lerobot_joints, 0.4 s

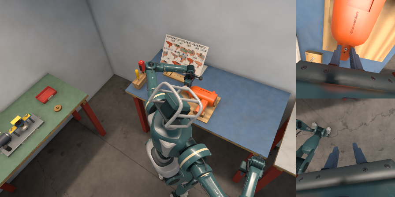R joints 72 95 -68 129 -86 92 2, 302 -389 157, 0 0 -100, 52 -85 0, 38. L joints 104 74 -112 106 -90 81 -28, 417 387 104, 1 2 -100, -86 -50 -2, 23. Torso joints 426. Base. Camera -237 -529 1471, 18 58 -80, 89 -44 -12
{"right_j1.pos": 72.4, "right_j2.pos": 95.5, "right_j3.pos": -68.0, "right_j4.pos": 128.7, "right_j5.pos": -85.7, "right_j6.pos": 92.4, "right_j7.pos": 2.1, "right_grip.pos": 34, "left_j1.pos": 104.1, "left_j2.pos": 74.0, "left_j3.pos": -111.9, "left_j4.pos": 106.3, "left_j5.pos": -89.7, "left_j6.pos": 80.9, "left_j7.pos": -28.1, "left_grip.pos": 21, "t1.pos": 425.8, "forward.pos": 0.0, "left.pos": 0.0, "turn_left.pos": 0.0}

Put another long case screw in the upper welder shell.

{"right_j1.pos": 72.4, "right_j2.pos": 95.5, "right_j3.pos": -68.0, "right_j4.pos": 128.7, "right_j5.pos": -85.7, "right_j6.pos": 92.4, "right_j7.pos": 2.1, "right_grip.pos": 34, "left_j1.pos": 105.4, "left_j2.pos": 76.2, "left_j3.pos": -109.8, "left_j4.pos": 102.8, "left_j5.pos": -88.5, "left_j6.pos": 84.7, "left_j7.pos": -15.5, "left_grip.pos": 30, "t1.pos": 425.9, "forward.pos": 0.2, "left.pos": 0.0, "turn_left.pos": 0.0}
